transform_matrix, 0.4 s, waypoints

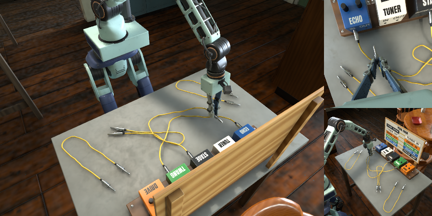R 619 157 72, 16 0 -99, 3 -100 0, 12. Base. Camera 1004 -338 769, -56 35 -75, 55 83 -2
matrix: 0.987 0.028 0.157 0.619 0.027 -1.000 0.003 0.157 0.157 0.001 -0.988 0.072; gripper: 0.012
base: 0.000 0.000 0.000

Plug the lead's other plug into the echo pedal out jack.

matrix: 0.985 -0.025 0.169 0.639 -0.024 -1.000 -0.004 0.172 0.169 0.000 -0.986 0.060; gripper: 0.000
